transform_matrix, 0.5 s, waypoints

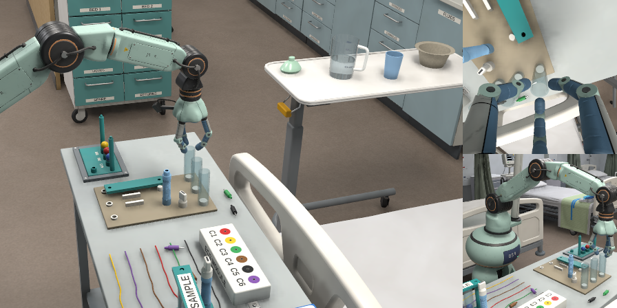R 629 -56 122, 0 0 -100, 88 47 0, 32, tips 0 -25 145, 21 12 145, -21 12 145. Base. Camera -128 -1489 1018, 46 74 -49, 86 -51 5
matrix: -0.474 0.880 0.001 0.629 0.880 0.474 -0.005 -0.056 -0.005 -0.001 -1.000 0.122; gripper: 0.032; thumb: 0.000 -0.025 0.145; index: 0.021 0.012 0.145; middle: -0.021 0.012 0.145
base: 0.000 0.000 0.000

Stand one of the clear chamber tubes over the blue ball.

matrix: -0.474 0.881 0.003 0.629 0.881 0.474 -0.004 -0.057 -0.005 0.001 -1.000 0.114; gripper: 0.013; thumb: 0.000 -0.022 0.146; index: 0.018 0.010 0.146; middle: -0.018 0.010 0.146
